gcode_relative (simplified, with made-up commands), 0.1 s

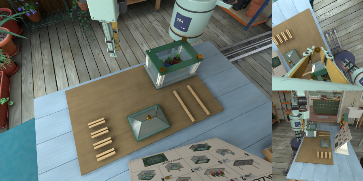R 819 17 252, 3 -1 -100, -85 -53 -2, 26. Base. Camera 1098 393 680, -37 -34 -86, -66 75 -1

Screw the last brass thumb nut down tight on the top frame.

G91 G1 X-25.8 Y9.6 Z-0.7 A0.0 B0.1 C5.8 S0.0
